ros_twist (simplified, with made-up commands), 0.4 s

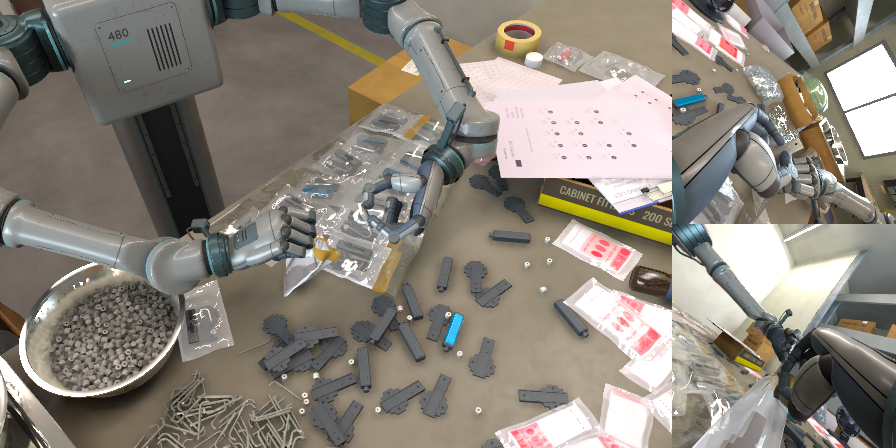R 587 99 876, 25 79 -57, 16 54 82, 0, tips 17 40 104, 20 51 102, 7 32 70, -8 29 64, -17 31 56. L 639 149 954, -31 -95 -1, -89 29 36, 0, tips 17 -34 105, 19 -60 104, 7 -33 70, -8 -28 64, -17 -30 57. Camera 1129 -127 1562, -60 29 -74, 48 88 -5

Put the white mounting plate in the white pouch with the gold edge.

right_twist: {linear: {x: 0.000, y: 0.000, z: 0.000}, angular: {x: 0.00, y: 0.00, z: 0.00}}
right_gripper: {position: 0.000}
right_thumb: {thumb_x: 0.000, thumb_y: 0.000, thumb_z: 0.000}
right_index: {index_x: 0.000, index_y: 0.000, index_z: 0.000}
right_middle: {middle_x: 0.000, middle_y: 0.000, middle_z: 0.000}
right_ring: {ring_x: 0.000, ring_y: 0.000, ring_z: 0.000}
right_little: {little_x: 0.000, little_y: 0.000, little_z: 0.000}
left_twist: {linear: {x: -0.055, y: -0.095, z: -0.039}, angular: {x: -0.55, y: 0.00, z: -0.23}}
left_gripper: {position: 0.001}
left_thumb: {thumb_x: 0.000, thumb_y: 0.000, thumb_z: 0.000}
left_index: {index_x: 0.000, index_y: 0.000, index_z: 0.000}
left_middle: {middle_x: 0.000, middle_y: 0.000, middle_z: 0.000}
left_ring: {ring_x: 0.000, ring_y: 0.000, ring_z: 0.000}
left_little: {little_x: 0.000, little_y: 0.000, little_z: 0.000}
